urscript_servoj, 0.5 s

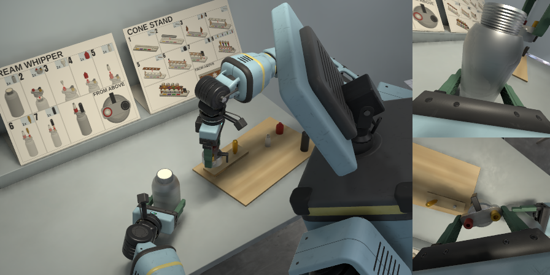R joints 119 39 -92 103 -86 90 -125, 496 -177 174, 1 0 -100, -15 99 0, 86. L joints 70 15 -52 65 116 -51 101, 582 -51 67, 7 -97 -23, -100 -8 0, 77. Torso joints 434. Base. Camera 24 937 1227, 31 -71 -64, -92 -39 -2
servoj([2.0841, 0.6847, -1.6025, 1.7960, -1.4938, 1.5786, -2.1844]) # right
rq_move(57) # right
servoj([1.2264, 0.2599, -0.9115, 1.1411, 2.0171, -0.8920, 1.7714]) # left
rq_move(78) # left
set_torso([0.434])
set_base([0.000, 0.000, 0.0000])

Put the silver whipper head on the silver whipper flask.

servoj([2.1592, 0.2967, -1.5252, 1.3011, -1.4359, 1.6963, -2.6519]) # right
rq_move(80) # right
rq_move(101) # left
